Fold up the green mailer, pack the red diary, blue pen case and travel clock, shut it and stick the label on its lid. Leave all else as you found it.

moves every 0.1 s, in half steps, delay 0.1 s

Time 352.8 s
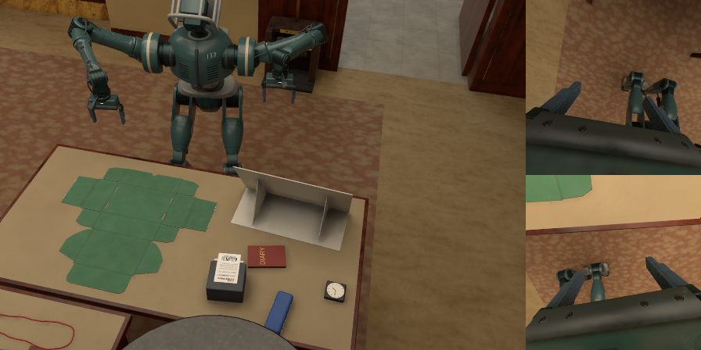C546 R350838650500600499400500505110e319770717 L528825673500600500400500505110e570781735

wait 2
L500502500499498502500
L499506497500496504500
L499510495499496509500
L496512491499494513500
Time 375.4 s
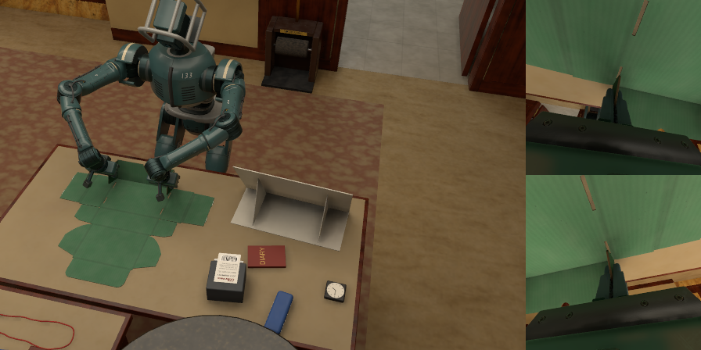C546 R361858592512587547403501523002e327791632 L421859579509587549402499520002e477793590

hold
hold
R496498510485498505500 L502498508485500502500e522470499
R496494518471498508500 L501496517469500505500
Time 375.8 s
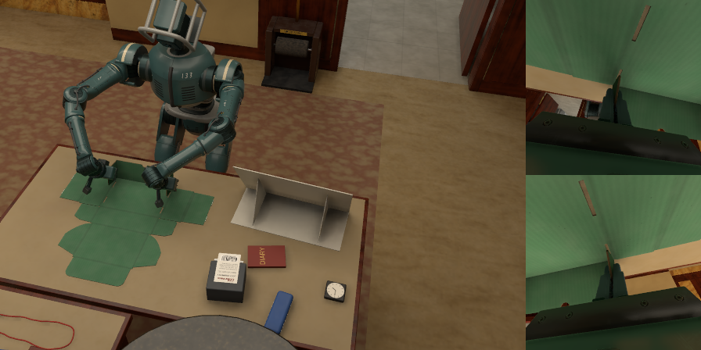C546 R361859592513582555403501522002e330795630 L420860579511582556402499520002e473796590

R497494524466500510500e444456545 L503494523464500506500
R498494522466500510500e451458545 L504494521464500506500
R499496521466498510500e458460545 L504496521464500506500
R499496521466498510500 L503496518464500506500
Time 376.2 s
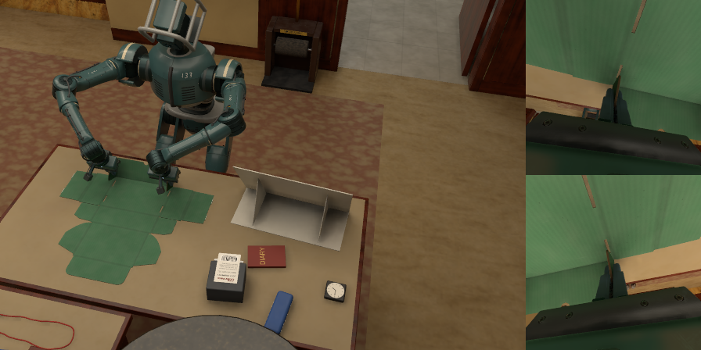C546 R361858596508594533403500522002e319786638 L420858583506594534402499520002e483786591

R499498521466500510500 L503496518464500506500
R500498519467500508513 L504496516465500507513
R497498517471500506500 L508498514471500506500
R494498513476500504527 L511498509476500504525
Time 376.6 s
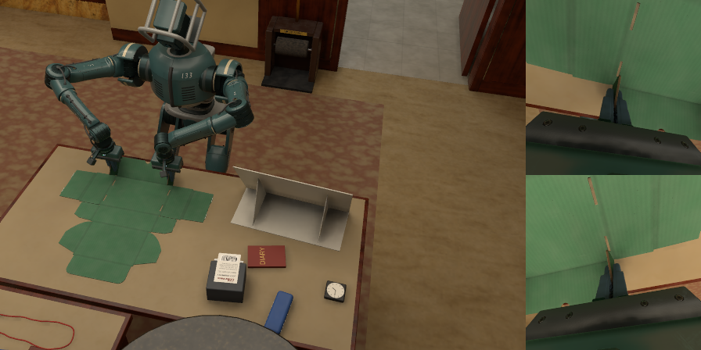C546 R361857600502600508402500522003e312780648 L421858587501600508402499520005e490778593

R493498507486500503500 L511498505487500502500
R488500500496500502524 L511498497496500500522
R484500483504500500500 L506500478503500499500
R484498465508500498500 L501498461505500499500
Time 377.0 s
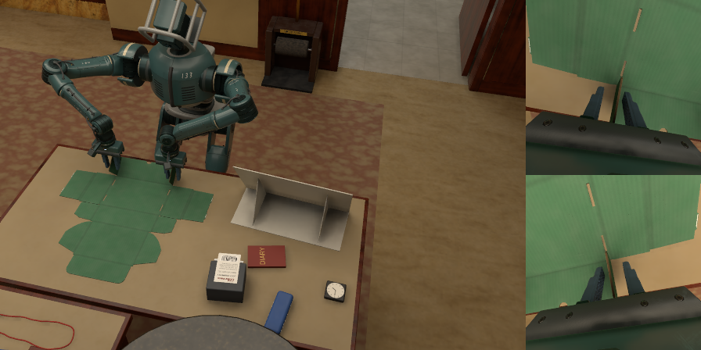C546 R359857601499600496402500522038e308779652 L423858587499600497402500519038e493775594

R483500443e518506474 L494500440505500499500
R475500433e521504473 L496502430
R453502450499500497500e505506491 L521502435
R431502474e482512517 L550502449500500504500
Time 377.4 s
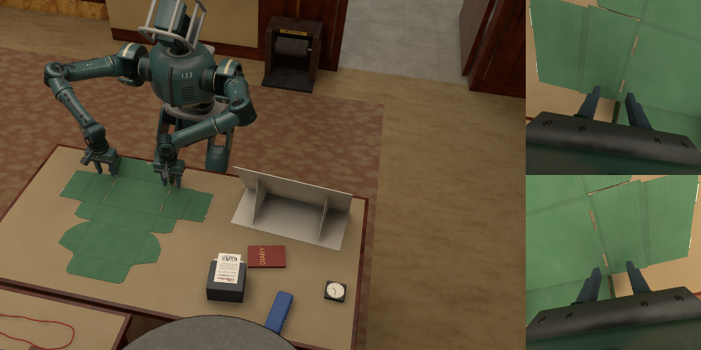C546 R355857590500600500402500522045e312780647 L423857576500600500402500519045e491778593

R415502493499500495500e466518536 L574502459500500507500
R409504503497500493503e463514545 L586504466500500507503
R408506509497500493500 L589506470501500505500
R409508510499500495513 L585508472501500505513
